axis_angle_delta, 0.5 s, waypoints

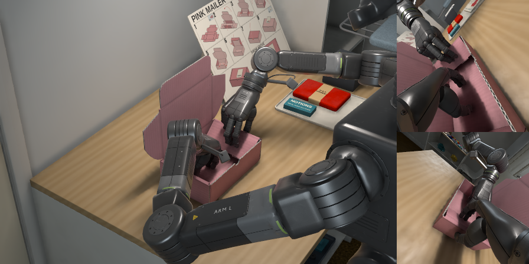R 486 -110 58, -1 12 -99, -9 99 12, 38, tips 15 20 124, 24 73 124, 6 73 124, -10 40 63, -21 39 57. L 500 18 18, 15 0 -99, -15 99 -2, 52, tips 12 -10 124, 24 -77 125, 7 -77 125, -10 -40 66, -21 -39 60. Base. Camera -302 944 1044, 54 -60 -59, -75 -67 0

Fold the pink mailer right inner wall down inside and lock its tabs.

right position: 0.1 -0.1 -0.7; rotation: -1.00 0.00 -0.02 2.4; gripper: 1.8; thumb: 0.1 1.2 -0.2; index: -0.1 -0.5 0.0; middle: 0.0 -0.6 -0.1; ring: 0.0 0.1 -0.3; little: 0.0 0.1 -0.2
left position: -0.1 0.4 -1.6; rotation: 0.96 0.28 0.09 1.2; gripper: 5.6; thumb: 0.3 -0.2 0.1; index: 0.1 -1.0 0.1; middle: 0.0 0.0 0.0; ring: 0.0 0.0 0.0; little: 0.0 0.0 0.0
base: 0.0 0.0 0.0
